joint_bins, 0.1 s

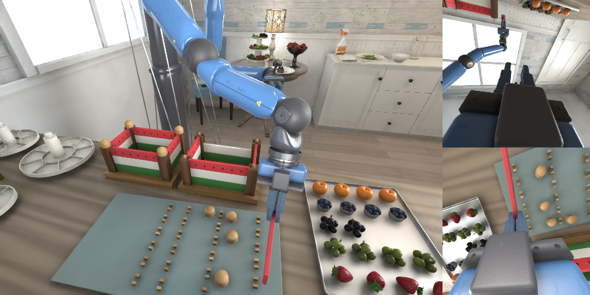R joints 18 51 35 -19 -73 60, 693 -483 138, 11 -37 -92, -96 -29 0, 7. L joints 22 -13 101 90 -80 89, 453 130 201, 54 -84 0, 84 54 0, 24. Torso joints 765. Base. Camera 768 -806 539, -46 68 -57, 83 55 -1

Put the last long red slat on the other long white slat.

128 122 140 129 122 126 0 128 128 128 128 128 128 64 128 128 128 128
